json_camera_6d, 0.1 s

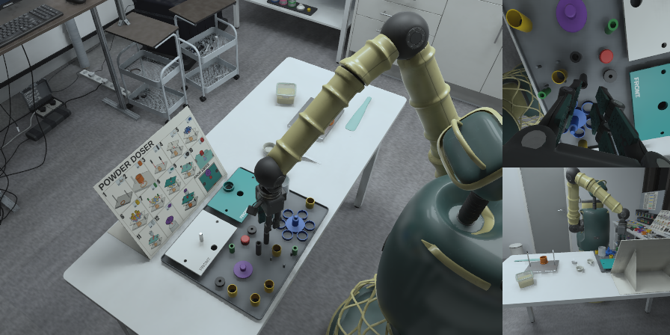R 54 165 1304, 1 66 75, -47 -66 59, 27. Base. Camera 1185, -1 -67 -75
{"arm": {"position": [0.054, 0.165, 1.304], "rotation": [-0.885, 0.358, -0.298, -0.466, -0.660, 0.589], "gripper": 0.027}, "base": [0.000, 0.000, 0.000]}

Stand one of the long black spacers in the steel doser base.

{"arm": {"position": [0.047, 0.180, 1.298], "rotation": [-0.885, 0.351, -0.305, -0.465, -0.659, 0.591], "gripper": 0.027}, "base": [0.000, 0.000, 0.000]}
